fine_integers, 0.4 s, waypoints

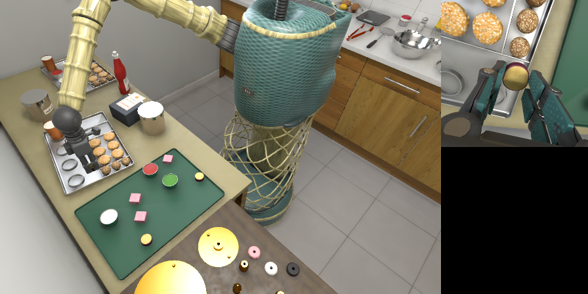R 825 -267 95, 1 1 -100, 22 98 1, 35. Base. Camera 978 536 938, -50 -44 -74, -68 73 2
82459,-26713,9480,3406,31139,105,3508,0,0,0

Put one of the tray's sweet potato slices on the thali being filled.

76185,-34989,9441,3416,31200,52,3500,-3,1,-3
